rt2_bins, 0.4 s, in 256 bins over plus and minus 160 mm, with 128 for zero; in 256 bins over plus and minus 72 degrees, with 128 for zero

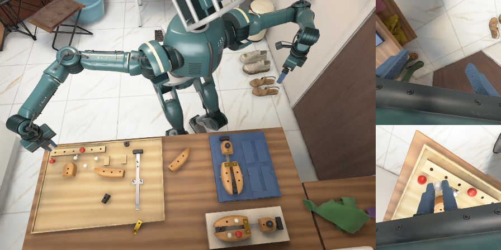R 57 -754 858, 0 -1 -100, -30 95 -1, 15. L 317 322 981, -1 0 -100, -39 92 0, 110. Base. Camera 666 -434 1756, -39 25 -89, 51 86 2

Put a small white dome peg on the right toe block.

0 128 128 135 128 128 128 255 128 128 128 128 128 128 0 128 128 128
